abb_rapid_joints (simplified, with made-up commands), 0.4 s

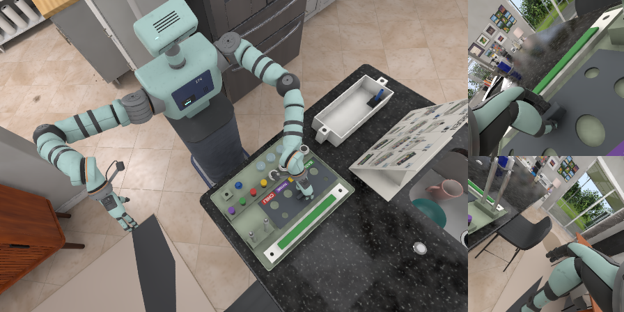R joints 108 116 -83 116 -112 84 -168, 416 -440 1189, 0 0 -100, 98 -18 0, 81, tips 13 -10 103, 18 89 104, 3 90 105. L joints 89 32 -87 59 80 -63 79, 679 100 938, 0 0 -100, -100 -5 0, 9, tips 13 -29 105, 21 -50 106, 5 -51 105. Torso joints 270. Base. Camera 795 -179 1904, -41 15 -90, 59 80 -13
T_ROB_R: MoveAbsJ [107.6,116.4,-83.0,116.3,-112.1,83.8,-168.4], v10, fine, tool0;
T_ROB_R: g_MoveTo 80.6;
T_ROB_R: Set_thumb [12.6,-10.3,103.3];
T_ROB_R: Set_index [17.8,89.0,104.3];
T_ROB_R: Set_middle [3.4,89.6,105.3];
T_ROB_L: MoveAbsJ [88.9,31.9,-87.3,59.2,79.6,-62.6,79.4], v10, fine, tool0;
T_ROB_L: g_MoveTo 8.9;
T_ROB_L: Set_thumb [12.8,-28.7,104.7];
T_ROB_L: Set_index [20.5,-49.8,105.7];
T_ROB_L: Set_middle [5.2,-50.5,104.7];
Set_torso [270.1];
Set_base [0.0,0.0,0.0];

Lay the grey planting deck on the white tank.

T_ROB_R: MoveAbsJ [107.6,116.5,-82.9,116.4,-112.1,83.8,-168.4], v10, fine, tool0;
T_ROB_L: MoveAbsJ [92.8,35.4,-84.9,62.9,84.4,-68.3,79.0], v150, fine, tool0;
T_ROB_L: g_MoveTo 0.0;
T_ROB_L: Set_thumb [14.8,-47.7,97.6];
T_ROB_L: Set_index [18.4,-39.1,101.9];
T_ROB_L: Set_middle [4.7,-43.5,101.7];
Set_base [-0.1,-0.1,0.0];
